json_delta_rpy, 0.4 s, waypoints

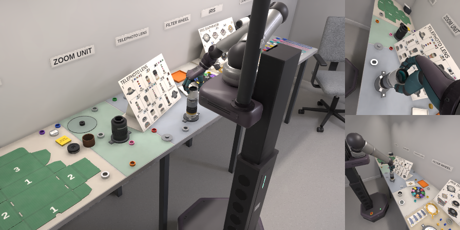R 393 -123 182, 0 0 -100, 50 87 0, 46, tips 16 15 124, 25 77 125, 6 76 125, -10 43 56, -22 42 51. Base. Camera -538 1065 1056, 55 -61 -57, -73 -69 3

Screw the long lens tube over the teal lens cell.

{"arm": {"position": {"x": 0.0, "y": 0.0, "z": -10.0}, "rotation": {"roll": -0.2, "pitch": -0.1, "yaw": -0.1}, "grip": 0.33, "thumb": {"thumb_x": -0.1, "thumb_y": 15.0, "thumb_z": -2.0}, "index": {"index_x": -1.7, "index_y": -8.0, "index_z": -1.0}, "middle": {"middle_x": -0.1, "middle_y": -6.8, "middle_z": -1.0}, "ring": {"ring_x": -0.1, "ring_y": 0.2, "ring_z": -0.1}, "little": {"little_x": 0.4, "little_y": 0.0, "little_z": -0.1}}, "base": {"forward": -0.1, "left": -0.1, "turn_left": 0.0}}
